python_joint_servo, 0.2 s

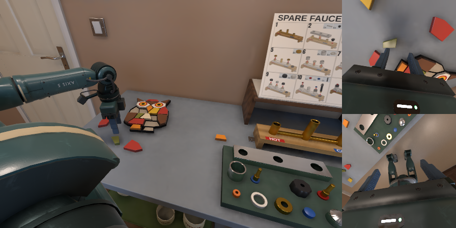R joints 145 20 -104 91 -39 97 -113, 349 -46 352, 0 0 -100, 0 -100 0, 110. L joints 81 107 -84 108 -88 86 -38, 282 547 56, 1 0 -100, 62 78 1, 50. Torso joints 342. Base. Head 45 34. Camera 92 62 438, 58 58 -57, 71 -71 0
right.servo_j([2.533, 0.342, -1.817, 1.581, -0.675, 1.691, -1.964])
right.gripper.move(0.110)
left.servo_j([1.408, 1.865, -1.461, 1.879, -1.541, 1.502, -0.658])
left.gripper.move(0.050)
torso.move(0.342)
base.move(0.000, 0.000, 0.000)
head.move(0.785, 0.602)

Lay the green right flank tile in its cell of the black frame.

right.servo_j([2.532, 0.342, -1.818, 1.583, -0.676, 1.689, -1.964])
left.servo_j([1.391, 1.928, -1.488, 1.969, -1.539, 1.460, -0.576])
